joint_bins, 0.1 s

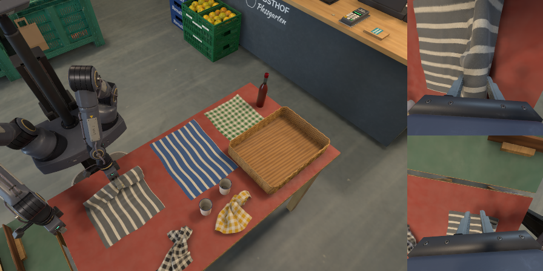R joints 3 33 6 90 -27 60 91, 508 -236 172, 0 0 -100, -97 -25 0, 22. L joints -41 49 -14 121 -68 17 6, 402 29 53, 30 0 -95, -95 0 -30, 51. Torso joints 538. Base. Camera 1118 1 1216, -47 36 -80, 62 78 -1

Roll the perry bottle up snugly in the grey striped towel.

128 128 128 128 128 128 128 51 145 127 145 122 146 142 105 94 128 128 128 128
